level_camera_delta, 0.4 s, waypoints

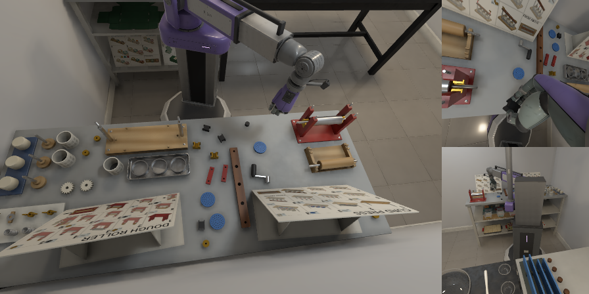R 307 676 521, 18 84 51, -43 53 -73, 18, tips 16 33 121, 21 66 123, 4 66 123, -12 83 119, -28 84 106. Base. Camera 1705, 6 90 43, 100 -7 0

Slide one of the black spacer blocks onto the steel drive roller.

R572472505495439475485t501511496i500493499m500496499r500500500l500500500 B500500500
